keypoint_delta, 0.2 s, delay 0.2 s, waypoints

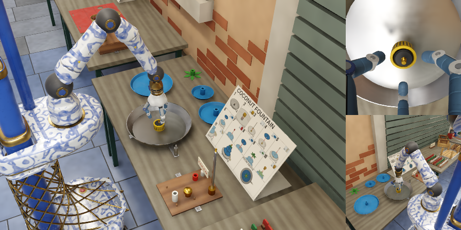R -73 1228 1389, 2 100 0, 99 -2 -12, 66, tips 0 -41 146, 35 21 147, -36 20 147. Base. Camera 2046, 0 66 75, 100 0 0

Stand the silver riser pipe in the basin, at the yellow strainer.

R501457499492499500501501499t500499500i500500500m500500500
